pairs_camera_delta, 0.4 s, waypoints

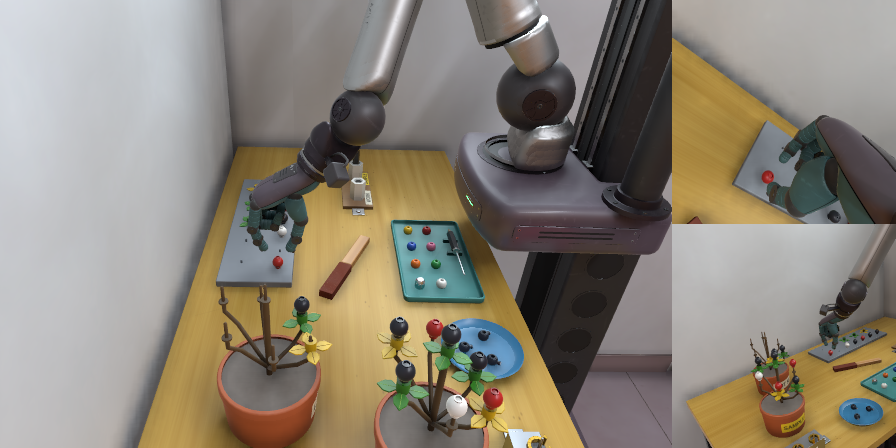R -92 31 798, -4 84 54, -100 -3 -3, 14, tips 16 26 124, 15 68 125, 7 43 74, -10 41 66, -22 39 60. Camera 522, 3 -84 -54

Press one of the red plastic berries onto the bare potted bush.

position x=-2 y=+22 z=+15 rotation rx=+0.0 ry=-0.1 rz=+0.0 grip=-1 thumb thumb_x=+0 thumb_y=+0 thumb_z=+0 index index_x=+0 index_y=+0 index_z=+0 middle middle_x=+0 middle_y=+0 middle_z=+0 ring ring_x=+0 ring_y=+0 ring_z=+0 little little_x=+1 little_y=+0 little_z=-1
